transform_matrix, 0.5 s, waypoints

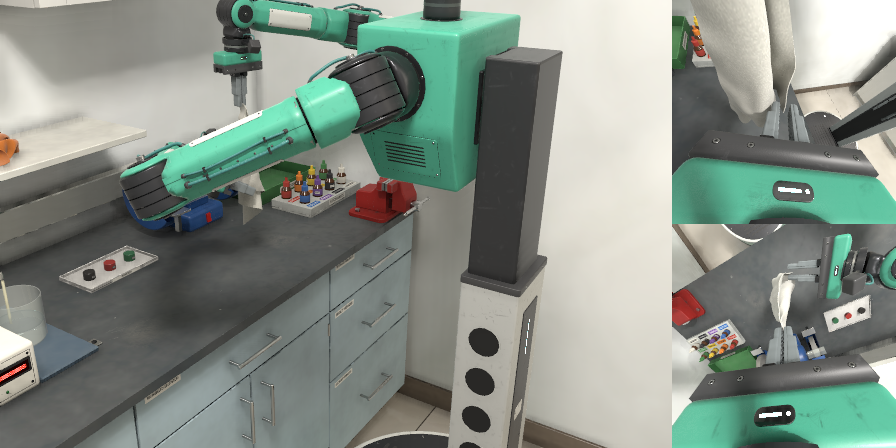R 585 -24 426, 0 0 -100, 25 97 0, 2. L 529 30 224, -33 -80 -50, -93 38 0, 14. Base. Camera -520 1298 832, 49 -78 -39, -85 -53 1
right matrix: -0.967 0.254 -0.001 0.585 0.254 0.967 0.005 -0.024 0.002 0.004 -1.000 0.426; gripper: 0.002
left matrix: -0.186 -0.925 -0.330 0.529 -0.461 0.379 -0.802 0.030 0.868 0.003 -0.497 0.224; gripper: 0.014
base: 0.000 0.000 0.000

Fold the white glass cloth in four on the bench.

right matrix: -0.967 0.253 -0.001 0.585 0.253 0.967 0.004 -0.023 0.002 0.004 -1.000 0.426; gripper: 0.000
left matrix: -0.192 -0.925 -0.326 0.527 -0.462 0.379 -0.802 0.028 0.866 -0.004 -0.500 0.222; gripper: 0.000
